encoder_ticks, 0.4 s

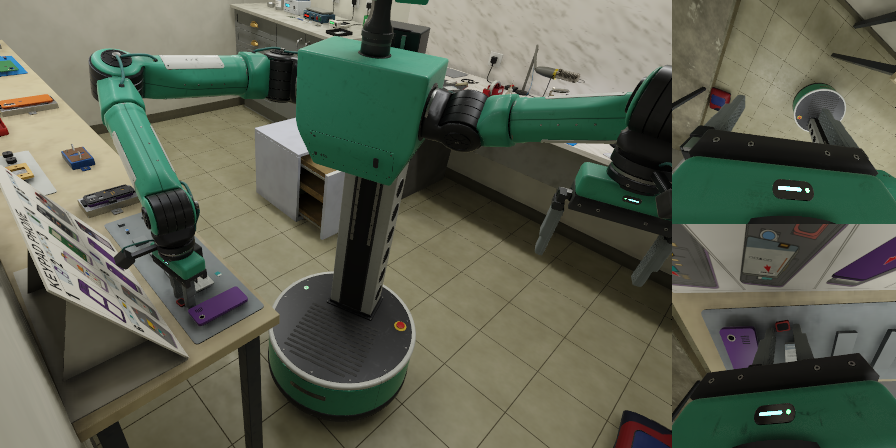R joints 97 31 -114 94 -85 70 -105, 612 -143 878, 0 0 -100, -24 -97 0, 26. L joints 148 68 -131 95 111 -103 22, 512 498 1190, 0 0 -100, 0 -100 0, 110. Torso joints 617. Base. Camera 1050 346 1521, -75 -30 -58, -43 90 9
3154,2398,757,3116,1081,2840,851,26,3734,2820,563,3130,3306,877,2301,110,617,0,0,2048

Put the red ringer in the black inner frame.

3153,2401,757,3118,1079,2837,851,20,3734,2820,563,3129,3305,877,2300,110,617,0,0,2048
